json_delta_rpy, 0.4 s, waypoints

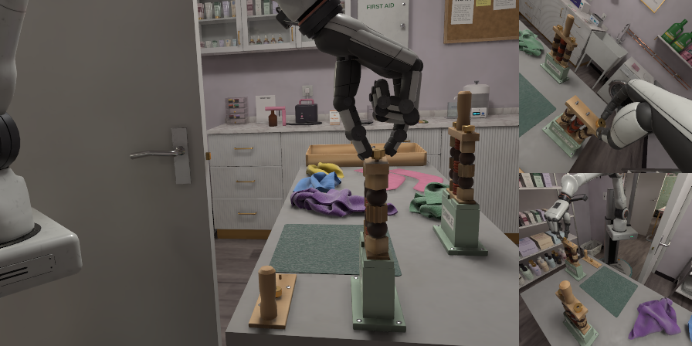R 497 -531 1085, 3 -2 -100, 77 -64 4, 7, tips 19 46 176, 24 86 177, 9 64 98, -14 60 88, -31 58 79. Base. Camera -71 -904 1187, 65 74 -20, 74 -67 -5

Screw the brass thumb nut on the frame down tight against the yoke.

{"arm": {"position": {"x": 0.2, "y": 0.5, "z": 1.5}, "rotation": {"roll": 0.0, "pitch": 0.5, "yaw": -0.5}, "grip": 0.11, "thumb": {"thumb_x": 0.9, "thumb_y": -5.6, "thumb_z": 0.0}, "index": {"index_x": 0.7, "index_y": 5.6, "index_z": 0.1}, "middle": {"middle_x": 0.0, "middle_y": -0.1, "middle_z": 0.0}, "ring": {"ring_x": -0.1, "ring_y": 0.0, "ring_z": 0.3}, "little": {"little_x": 1.0, "little_y": 0.1, "little_z": -1.0}}, "base": {"forward": 0.1, "left": 0.0, "turn_left": 0.0}}
